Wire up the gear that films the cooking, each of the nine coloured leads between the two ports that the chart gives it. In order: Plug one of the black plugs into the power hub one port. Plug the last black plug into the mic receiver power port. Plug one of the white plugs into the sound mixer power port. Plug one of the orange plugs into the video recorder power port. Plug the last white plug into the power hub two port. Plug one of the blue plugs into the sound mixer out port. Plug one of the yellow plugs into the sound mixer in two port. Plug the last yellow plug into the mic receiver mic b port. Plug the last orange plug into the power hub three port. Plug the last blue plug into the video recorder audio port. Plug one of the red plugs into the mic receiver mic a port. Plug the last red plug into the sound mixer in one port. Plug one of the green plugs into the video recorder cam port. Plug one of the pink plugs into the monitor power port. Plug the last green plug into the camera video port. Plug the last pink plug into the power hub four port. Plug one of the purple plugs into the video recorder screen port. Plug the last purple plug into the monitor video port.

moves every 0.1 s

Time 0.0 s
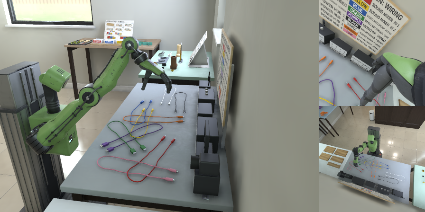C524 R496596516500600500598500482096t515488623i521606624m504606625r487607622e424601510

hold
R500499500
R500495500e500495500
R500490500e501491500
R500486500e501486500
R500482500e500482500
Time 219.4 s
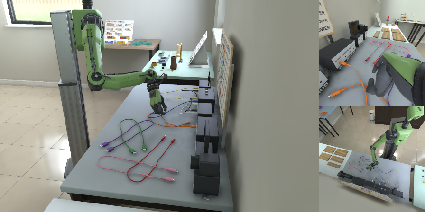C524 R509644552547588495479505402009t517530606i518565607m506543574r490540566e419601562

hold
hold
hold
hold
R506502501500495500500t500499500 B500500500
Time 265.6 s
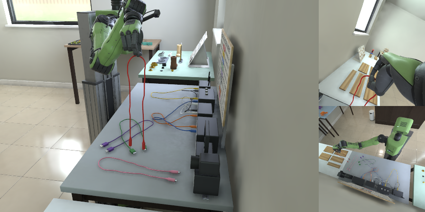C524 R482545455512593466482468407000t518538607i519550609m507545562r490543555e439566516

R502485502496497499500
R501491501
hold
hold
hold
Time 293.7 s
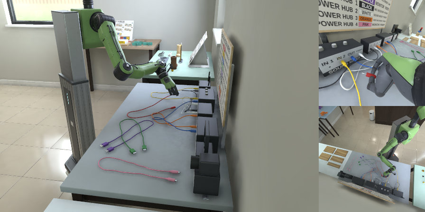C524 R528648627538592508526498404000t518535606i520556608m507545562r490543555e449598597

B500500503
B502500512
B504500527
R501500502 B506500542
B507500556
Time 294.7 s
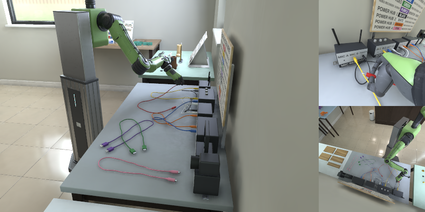C524 R539648682533592520556498417000t518535606i520556608m507545562r490543555e474599628

B509501565
B508500555
B506500542
B504500527
B502500513
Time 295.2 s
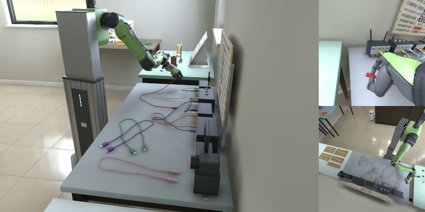C524 R537648714529592526570498428000t518535606i520556608m507545562r490543555e483599649

R500500498
hold
hold
hold
hold
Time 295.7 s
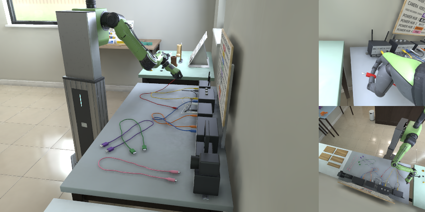C524 R537648714529592526570498429000t518535606i520556608m507545562r490543555e483598649

R502500497500504500500
R504500493499509500500
R506501489498514500500
R508501486497518500500
R511501482496524500500
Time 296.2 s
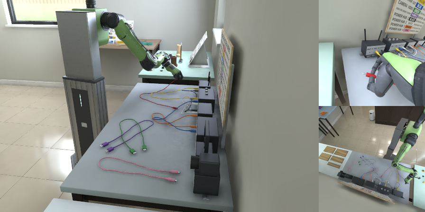C524 R540649709533593518556496417000t518535606i520556608m507545562r490543555e483600653

R514501480496528500500
R517502481496530499500
R521503482497530499500
R525505482497530499500t502510495i501490494m500500501
R525507480497529499500t501512493i501489492
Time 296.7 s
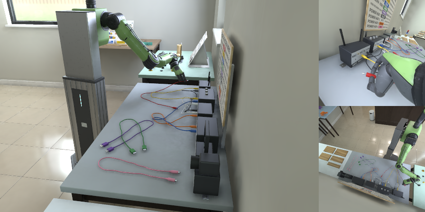C524 R550651699537593493507490401000t518535606i520556608m507545562r490543555e487601669

R519508477496526500500t502514492i501487491
R512507475495520502500t502516491i501485490
R508507480497512501500t502517489i501484489
R508508488t502516490
R505506494501501499500t501512494i502488493m500500499
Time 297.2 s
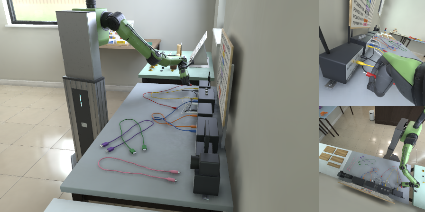C524 R557655688532592478477485404000t518536606i519556607m506545563r490543555e492598679

Rt501507496i502492495
Ri501492495
hold
R499499500500500500500
hold
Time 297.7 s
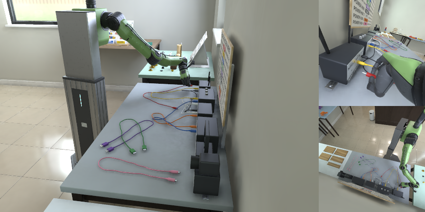C524 R557656688532592478476486404000t518535606i520556607m507545562r490543555e492598679

R501500500
R505501500501499501500
R509501499501498502500
R513501498502498503500
R514501498502498503500
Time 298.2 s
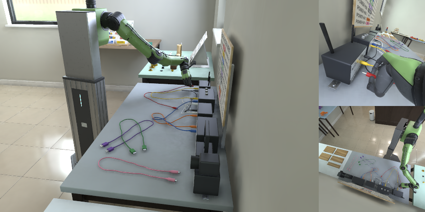C524 R560656688530593480479487403000t518535606i520556607m507545562r490543555e493596681

R512500499502499502500
R508500499
R504499499501500500500
hold
hold
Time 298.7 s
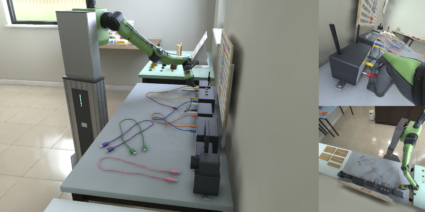C524 R564656687528594483480488403000t518535606i520556607m507545562r490543555e495594684

hold
hold
hold
R499500501
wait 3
R501500499
R503500499
R504500499501499499500
R504500500
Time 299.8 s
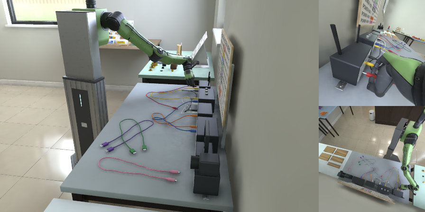C524 R565656687529594484480489403000t518535606i520556607m507545562r490543555e496593684

R503500499
R503499500501500500500
R504499500t501509496i501491495m500500501
R504500500t501511495i501490494
R504500499t502512494i502488492
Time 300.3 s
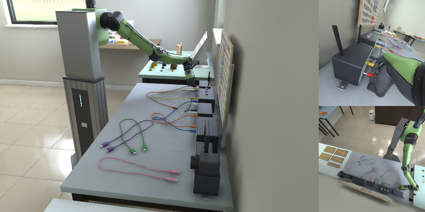C524 R566656687529594485480490402000t517535606i520556607m507545563r490543555e496593684

Rt503514492i502486490
Rt504516491i504485489
Rt504518490i504483488
hold
R501500500
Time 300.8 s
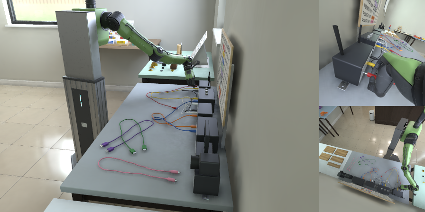C524 R566656687529594485481490402000t517536605i519556607m507545563r490543555e496593684

R498500501
R496500501499501501500
R495500500t503516491i504484489
R496500501t502511494i503488492m500500499
Rt501507497i502492495
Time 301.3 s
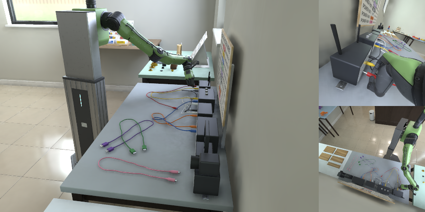C524 R565657687529594484480489403000t518536605i519556607m507545563r490543555e495594684

R499500501t501506497
hold
hold
hold
R500500499500499500500
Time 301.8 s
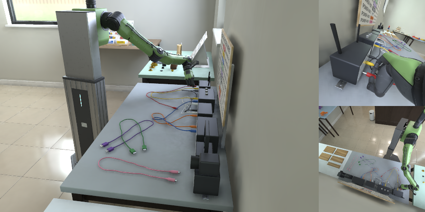C524 R564657688528594484480489403000t518535606i520556607m507545562r490543555e495594684

R501500498
R501500498500499500500
R502501498500499500500
R502501498
R503500498
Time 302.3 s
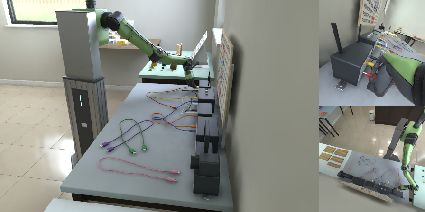C524 R565657686529594484482489402000t518535606i520556607m507545562r490543555e495594683

R503499500501500500500
R503500500
R503500500
R503500500
Rt501508496i501491494m500500501
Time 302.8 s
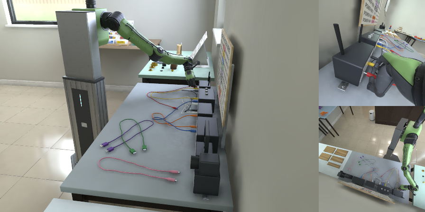C524 R567657686529595485482490402000t518535606i520556607m507545562r490543555e496593684

Rt501510495i501489493
Rt502512494i502488492
Rt502514493i502486490
Rt502516491i501484488
R501500500500500500500t503518490i504483488
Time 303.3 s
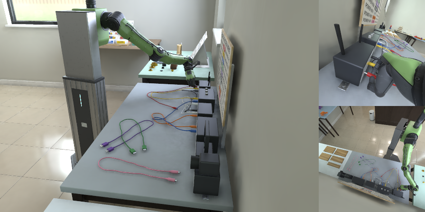C524 R567657687529595485482490402000t517536605i519556607m507545563r490543555e496593684

hold
R502498500
R504497501501501500500i504483487
R506497501
R507498500502501499500
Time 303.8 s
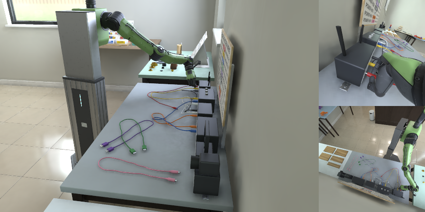C524 R568657687529595486481491402000t517536605i519556607m507545563r490543555e497592685

R506499500
R506499500502501499500
R506499500
hold
hold
hold
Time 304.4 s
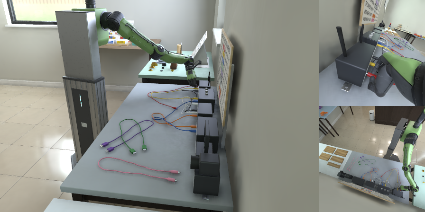C524 R569657687529595487479493402000t516536605i519557607m507545563r490543555e498591687

R506499499
R508499499
R509499499502499499500
R509499499
hold
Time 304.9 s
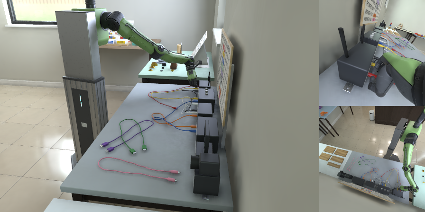C524 R570657686530595488480494402000t516537605i519557607m507545563r490543555e498590687

R506499500501500500500t504517490i504483489
hold
hold
R503499500500499500500
R499500501499499500500t503513493i503486492
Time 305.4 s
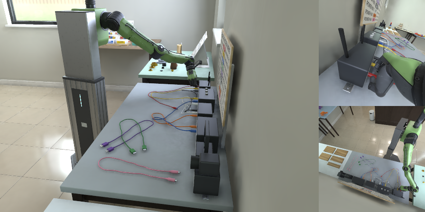C524 R570657686530595488480494402000t516537605i518557608m507545563r490543555e498590687

R499500501499499500500t501505498i501495498
R499499502499499501500t500499500i500501500
R497493504499500502500t499498500i500502500
R494487506498502503500t499496501i499503500
R490481510497500502500t499495501i499503499
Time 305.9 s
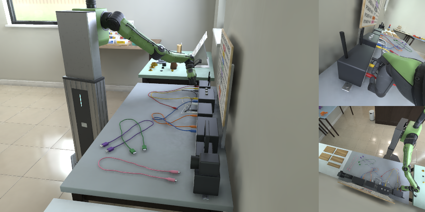C524 R568653688527595486479491403004t515534606i518560608m507545563r490543555e498590686

R487479515496495501500t501496501i500504499m500499505r500498504
R485482519498488498500m500500506r500499505
R486487522500483495500t502498500i500502500m500500506r500500507
R488492522502481494500m500500506r500499506
R490494521503482495500m500499505r500499505
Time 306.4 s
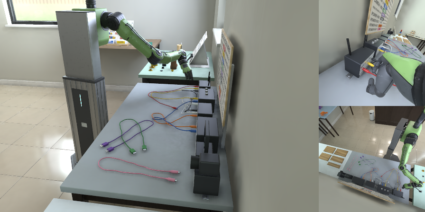C524 R562645699536593493504491401009t517530606i518564608m507544571r490541563e493596676

R493496517503485496500r500498503
R495497513503489497500m500500502
R497499508
hold
hold
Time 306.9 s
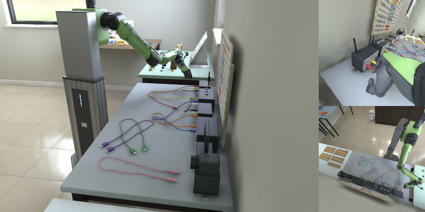C524 R560644704540592501516493402009t517530606i518564608m507544574r490540566e491597671

hold
B499500499
R500499500 B492500491
B478500475
R500499497 B462501457
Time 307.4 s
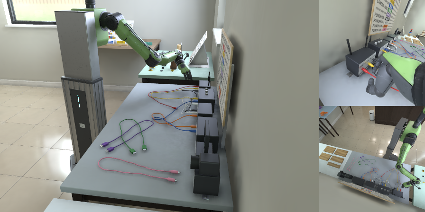C524 R559645692540592498512493401009t517530606i518564608m507544574r490540566e490597664

B450503442
B443503434
R499499498 B442504434
B446503439
B455502449
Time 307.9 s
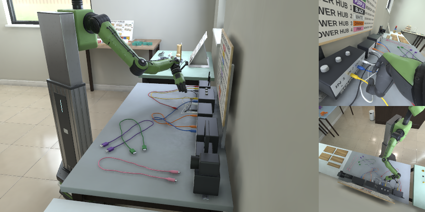C524 R543644626539592490489493401009t517530606i518564608m507544574r490540566e470597617

R500500503 B468501466
B484501482
hold
R502500504
hold
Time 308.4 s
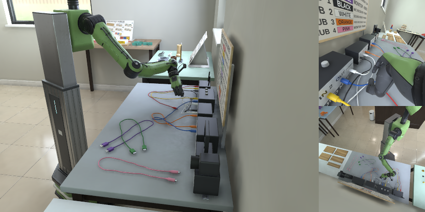C524 R538645615538592488485493401009t517530606i518564608m507544574r490540566e462597604

hold
hold
hold
hold
hold
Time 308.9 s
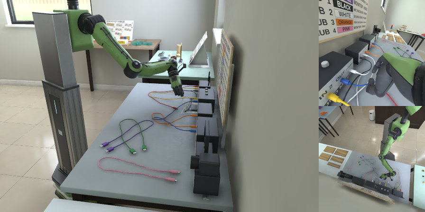C524 R538644614538592488485493401009t517530606i518564608m507544574r490540566e462597604

hold
R493503499500502499500t500499500i499501500
R485508499500505498500
R476514499500509497500i500501500
R470517499501511496500
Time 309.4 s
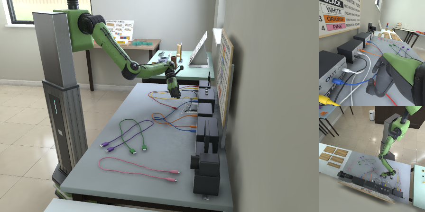C524 R531648614540590485476494403010t517529606i518565608m507544574r490540566e459599603

R468520499501511495500
R471521498501510496500
R479519498501508497500
R488515499501505499500
R495509501501502500500
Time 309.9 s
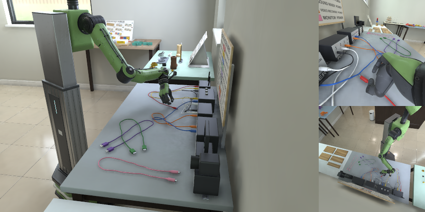C524 R520657613542589481463498407011t517529606i518565608m507544574r490540566e452604602

R499504501
hold
hold
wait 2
R504503498
R508506496501500500500
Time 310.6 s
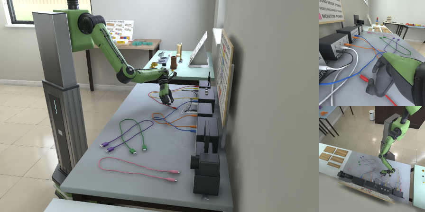C524 R520658613542589481463498407011t517529606i518565608m507544574r490540566e452605603

R511510495
R512513496502500500500
R508513497
R505512498502500500500
R502508499
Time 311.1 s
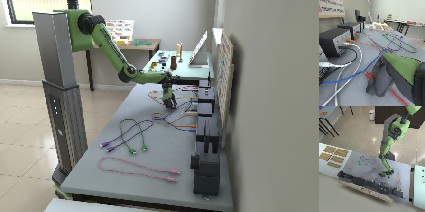C524 R525664611542589484462501407011t517529606i518565608m507544574r490540566e454605605

R500505500
R500502500
R500501500
hold
Rt500504500i500496500
Rt500505500
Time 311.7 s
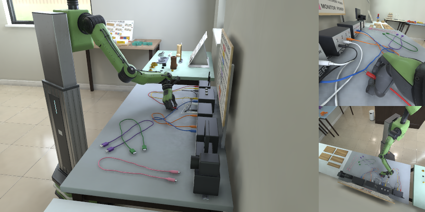C524 R525666611542589484462501407010t517530606i518565607m507544574r490540566e454605606

Ri500495500
Ri500496500
Ri501496500
Rt500501500i500498500
Rt500501499i500497499
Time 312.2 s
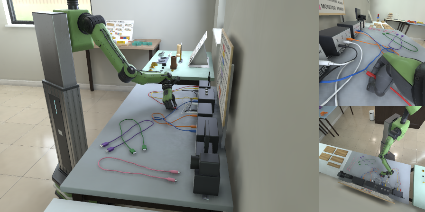C524 R525666611542589484462501407003t518534606i518559608m507544574r490540566e454605606

Rt501509495i502491495m500500497r500501498
Rt502516491i503485491r500500497
Rm500500497
Rt502511495i502488494m500500497r500500497
Rt501506498i500492497m500500497r500500497
